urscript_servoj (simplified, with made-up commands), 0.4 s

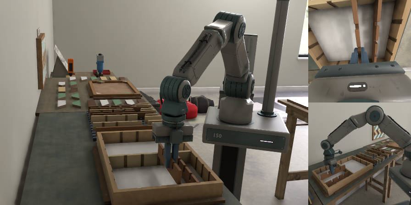R joints 12 44 -11 82 10 54 -53, 632 -190 71, 3 0 -100, -46 89 -1, 8. Torso joints 488. Base. Camera 1538 -55 502, -94 -20 -26, -22 97 5
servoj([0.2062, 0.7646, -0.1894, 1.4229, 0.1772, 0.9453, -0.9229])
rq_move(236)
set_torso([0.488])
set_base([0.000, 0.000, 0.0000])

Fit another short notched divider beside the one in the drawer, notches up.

servoj([0.1999, 0.8020, -0.1922, 1.4045, 0.1683, 0.9478, -0.9110])
rq_move(254)
set_base([0.000, 0.000, 0.0003])
